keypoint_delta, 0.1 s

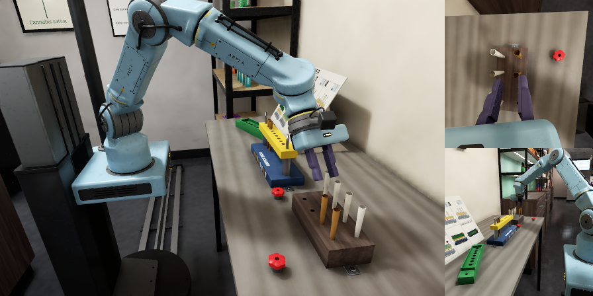R 178 267 462, 19 82 -53, -94 0 -34, 25. Base. Camera 428, -2 40 91, 100 4 0

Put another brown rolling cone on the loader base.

R501517488501500500501500500 B500500500
